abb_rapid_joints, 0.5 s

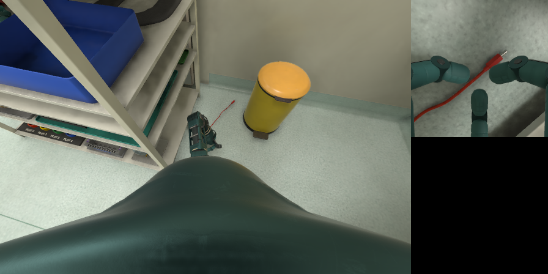R joints -6 21 64 -31 -98 -102, 424 7 64, -34 13 -93, -16 97 19, 24, tips 0 -20 137, 17 10 136, -17 10 136. Torso joints 20. Base. Head 0 63. Camera 93 0 895, 45 0 -89, 0 -100 0
MoveAbsJ [-6.3,21.2,64.1,-30.5,-98.4,-102.1], vmax, fine, tool0;
g_MoveTo 23.6;
Set_thumb [0.0,-20.3,136.7];
Set_index [17.4,10.1,136.5];
Set_middle [-17.3,10.0,136.1];
Set_torso [20.1];
Set_base [0.0,0.0,0.0];
Set_head [0.0,62.9];

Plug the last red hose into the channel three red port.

MoveAbsJ [-8.5,24.4,55.5,-28.7,-95.0,-98.1], vmax, fine, tool0;
g_MoveTo 24.0;
Set_thumb [0.0,-20.8,136.3];
Set_index [17.5,10.4,136.6];
Set_middle [-17.9,10.6,136.4];
Set_base [0.1,0.0,0.0];
Set_head [0.1,62.9];
